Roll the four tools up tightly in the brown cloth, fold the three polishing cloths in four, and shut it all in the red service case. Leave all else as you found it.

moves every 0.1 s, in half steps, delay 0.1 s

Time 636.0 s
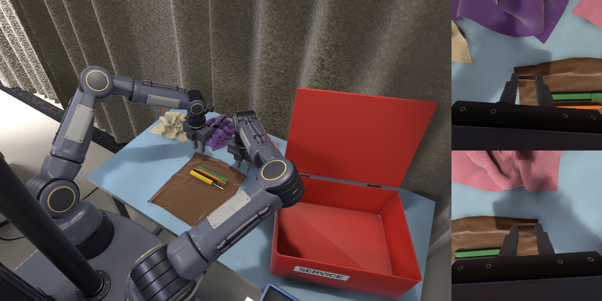C546 R519709428500600500585500447027e534633353 L475709454500600499581500442027e406620434

hold
hold
hold
R498502498 L500502498
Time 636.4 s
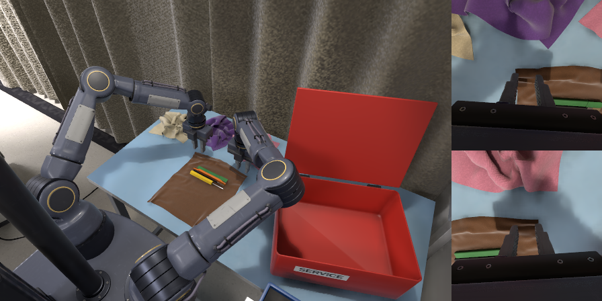C546 R519709428500600500585500447027e534633353 L475709455500600500584500446027e406620434

R498508498 L500508498
R500514500 L500514498
R500518500 L500518500
R500520500502502500500 L500520500
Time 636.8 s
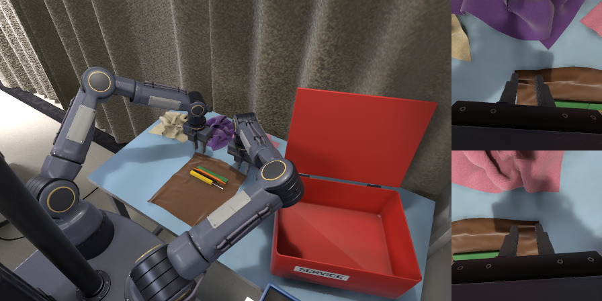C546 R519711429500600500585500447027e534634354 L476711455500600500584500446027e406621435

R498520498 L500520500e504520510
R500516498 L500516500500498500500
R500510500 L500510498
R500504500 L500504498500500498497
